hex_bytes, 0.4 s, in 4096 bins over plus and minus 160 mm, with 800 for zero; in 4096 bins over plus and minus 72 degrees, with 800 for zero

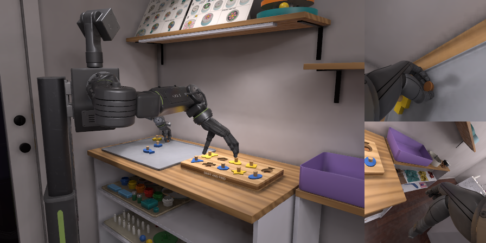R 119 262 890, 0 100 1, 98 0 -20, 81, tips 13 -10 103, 18 89 104, 3 90 105, -11 90 102, -24 88 86. L -106 464 1874, 0 100 0, -40 0 -91, 22, tips 12 -21 104, 20 -55 105, 5 -56 105, -8 -34 55, -18 -33 50. Base. Camera 480, 0 18 98, 100 1 0

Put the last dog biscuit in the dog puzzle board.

80080080080080080000080080080080080080080080080080080080080080080083081C6A6800800800F108027BA7E57F68387FC80082E7F08038027CC81280A7DE800800800
